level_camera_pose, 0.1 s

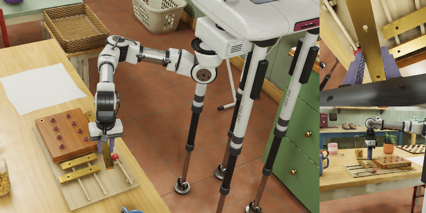R -118 1086 1077, -1 100 0, -96 -1 -28, 30. Camera 1182, 4 63 78, 100 -7 0
R471771519499600500404499472030

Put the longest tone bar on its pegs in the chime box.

R465771523499600501400499497020
